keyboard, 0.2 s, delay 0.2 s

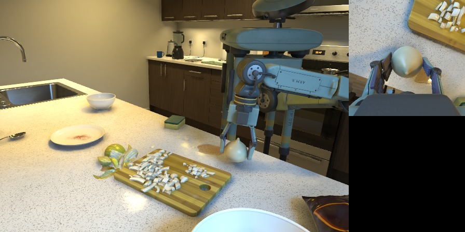R 195 358 711, -9 100 -2, -96 -8 28, 71. Camera 411, 0 33 94, 100 -1 0

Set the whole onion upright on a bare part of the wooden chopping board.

> a24 r11 s28 q6 x4
